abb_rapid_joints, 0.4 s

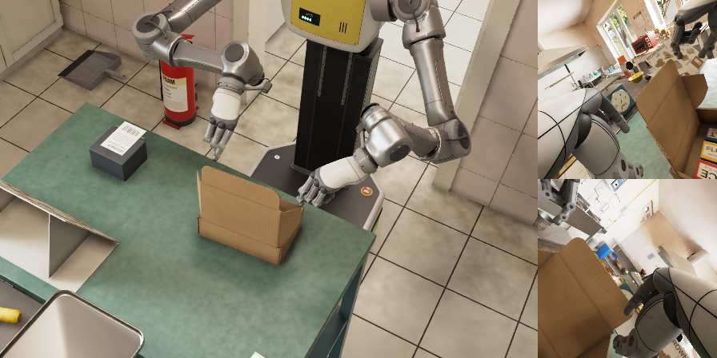R joints 64 37 -60 115 17 -83 58, 705 -40 1107, 45 -10 -89, 85 35 39, 18, tips 15 26 134, 17 75 135, 7 46 79, -11 43 71. L joints 41 40 -11 105 63 -75 5, 720 222 1087, 16 -27 -95, -78 56 -29, 30, tips 13 -18 134, 17 -82 135, 7 -47 80, -11 -43 71. Torso joints 753. Base. Camera 1736 526 2362, -61 -25 -75, -43 90 5
T_ROB_R: MoveAbsJ [64.2,37.5,-59.9,114.9,16.7,-83.3,58.4], vmax, fine, tool0;
T_ROB_R: g_MoveTo 18.4;
T_ROB_R: Set_thumb [14.5,25.9,133.8];
T_ROB_R: Set_index [16.5,74.7,134.9];
T_ROB_R: Set_middle [7.0,46.4,79.5];
T_ROB_R: Set_ring [-10.7,43.3,71.4];
T_ROB_L: MoveAbsJ [41.5,40.1,-11.3,105.4,62.5,-75.2,5.5], vmax, fine, tool0;
T_ROB_L: g_MoveTo 30.0;
T_ROB_L: Set_thumb [13.3,-18.3,133.9];
T_ROB_L: Set_index [16.7,-82.3,135.4];
T_ROB_L: Set_middle [6.9,-46.7,79.9];
T_ROB_L: Set_ring [-11.0,-43.2,71.4];
Set_torso [753.3];
Set_base [0.0,0.0,0.0];

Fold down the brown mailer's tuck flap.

T_ROB_R: MoveAbsJ [68.7,28.0,-60.9,108.4,11.4,-99.4,70.4], vmax, fine, tool0;
T_ROB_R: g_MoveTo 18.0;
T_ROB_R: Set_thumb [15.1,26.2,133.8];
T_ROB_R: Set_index [16.4,75.2,134.2];
T_ROB_R: Set_middle [6.9,46.6,79.7];
T_ROB_R: Set_ring [-10.6,43.4,70.8];
T_ROB_L: MoveAbsJ [43.5,39.6,-8.6,97.4,66.6,-75.8,8.9], vmax, fine, tool0;
T_ROB_L: g_MoveTo 29.7;
T_ROB_L: Set_index [16.7,-82.5,135.4];
T_ROB_L: Set_middle [6.9,-46.7,79.2];
T_ROB_L: Set_ring [-11.0,-43.2,71.6];
Set_torso [752.4];
Set_base [0.0,0.2,0.0];
